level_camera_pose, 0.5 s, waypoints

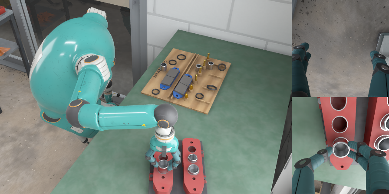R 55 882 617, 0 100 -1, 100 0 -6, 29, tips 0 -24 145, 12 24 147, -12 22 146. L -270 1595 1611, 0 100 0, 7 0 -100, 126, tips 0 75 145, 12 -74 147, -12 -74 147. Base. Camera 1812, 0 68 73, 100 0 0
R514721404500600499600500494029t500500500i500500500m500500500 L432899653500600500507500400126t500500500i500500500m500500500 B500500500

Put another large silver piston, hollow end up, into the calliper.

R514723404500600499600500494014t500517494i500485495m500489496
